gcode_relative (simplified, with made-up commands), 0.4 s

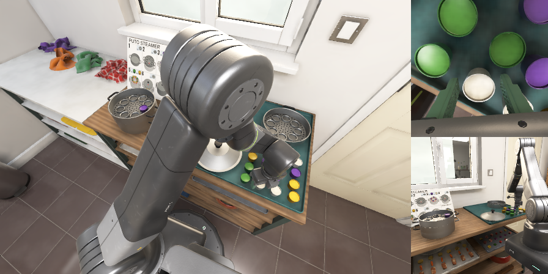R -269 -367 809, 0 0 -100, -82 -57 0, 54. Base. Camera -146 -71 1446, 21 -55 -81, -93 -36 0

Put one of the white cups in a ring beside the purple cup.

G91 G1 X0.1 Y-0.3 Z-0.9 A0.0 B0.0 C0.0 S33.7
